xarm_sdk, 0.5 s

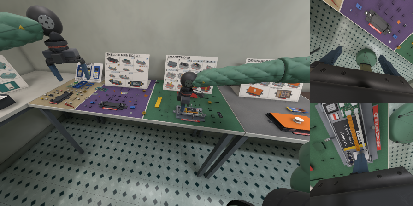R 614 -278 38, 1 0 -100, -94 35 0, 0. L 670 285 278, 0 0 -100, 0 -100 0, 110. Base. Camera 147 -14 486, 78 -14 -62, -17 -98 0
right.set_servo_cartesian([613.8, -278.0, 38.3, -179.8, 0.3, -110.2])
right.set_gripper_position(0)
left.set_servo_cartesian([670.1, 285.5, 277.8, -180.0, 0.2, 0.0])
left.set_gripper_position(850)
base.move(0.0, 0.0, 0.0)

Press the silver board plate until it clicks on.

right.set_servo_cartesian([612.5, -278.3, 27.4, -180.1, -0.1, -110.2])
right.set_gripper_position(3)
left.set_servo_cartesian([668.9, 284.6, 278.9, -179.9, 0.1, 0.0])
